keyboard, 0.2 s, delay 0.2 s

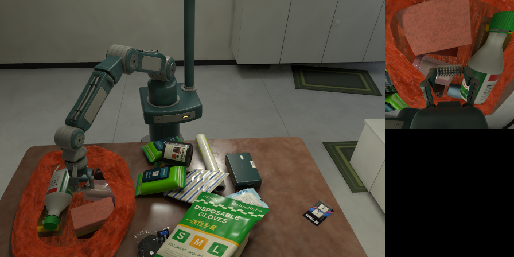R -367 820 751, 3 99 -11, -96 0 -27, 49. Base. Camera 943, 1 60 80, 100 -1 0

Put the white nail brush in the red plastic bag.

> f2 x4
